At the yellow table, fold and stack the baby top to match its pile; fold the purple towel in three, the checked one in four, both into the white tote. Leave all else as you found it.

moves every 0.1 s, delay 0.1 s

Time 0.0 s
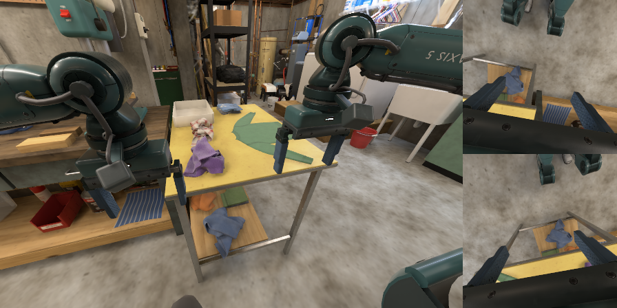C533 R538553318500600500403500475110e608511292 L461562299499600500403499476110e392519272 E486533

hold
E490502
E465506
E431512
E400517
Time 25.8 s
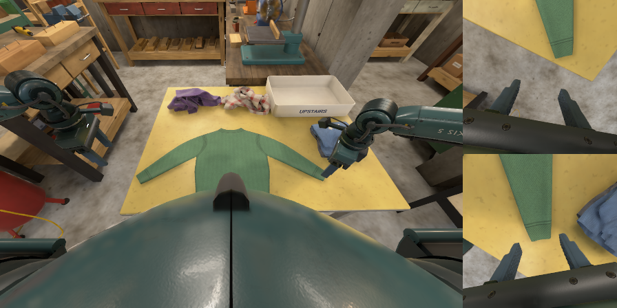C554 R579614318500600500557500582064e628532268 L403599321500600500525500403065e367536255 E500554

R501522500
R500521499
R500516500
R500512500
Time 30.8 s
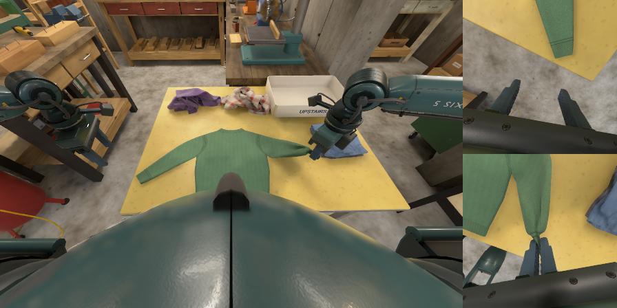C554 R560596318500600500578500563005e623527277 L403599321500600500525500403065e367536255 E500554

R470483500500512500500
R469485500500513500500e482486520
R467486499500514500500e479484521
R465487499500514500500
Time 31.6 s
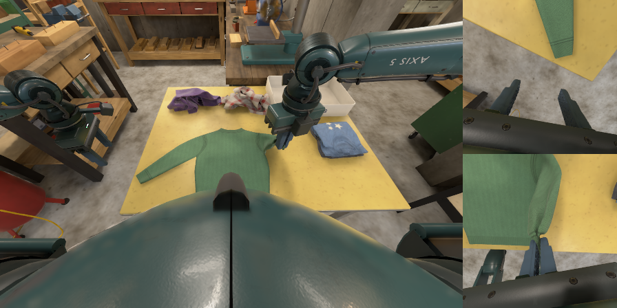C554 R529584317501600500597500525005e600516298 L403599321500600500525500403065e367536255 E500554

R464499499500513500500
R465502498500512501500e469493515
R465506498501512501500e467495514
R465508499501512500500
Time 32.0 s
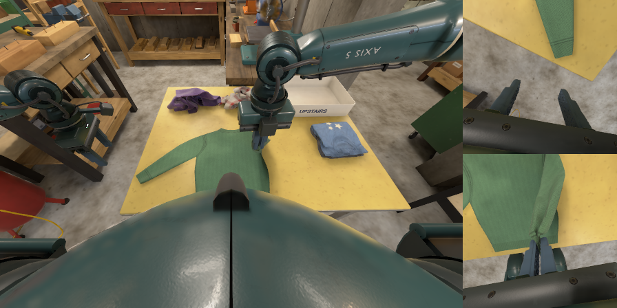C554 R515584316500600500600500508005e590514304 L403599321500600500525500403065e367536255 E500554

R465511499500512500500
R465512499500512501500
R466513498500511501500
R468514498500511500500
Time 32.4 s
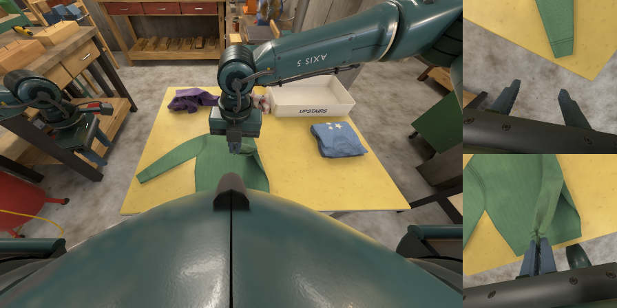C554 R499589315500600500599500490005e574515310 L403599321500600500525500403065e367536255 E500554

R469515498500510500500
R469517498500508500500
R470519499501507500500
R471521499501507501500
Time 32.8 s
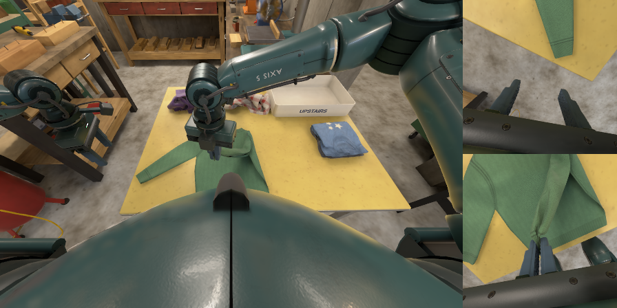C554 R484597314501600500597499475005e556520313 L403599321500600500525500403065e367536255 E500554

R471523498500506501500
R474523498500506500500
R480519499500505500500
R487512499500503501500
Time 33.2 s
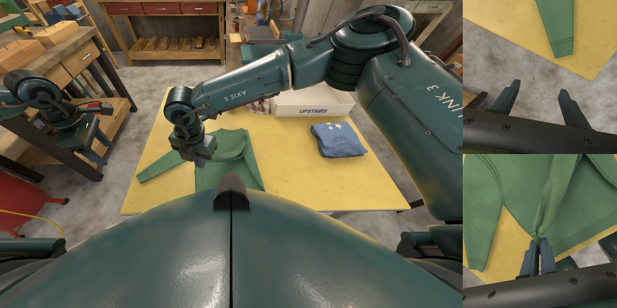C554 R473606313501600500594499466005e544527313 L403599321500600500525500403065e367536255 E500554

R494506499501502500500
R499502500501501500500
hold
hold
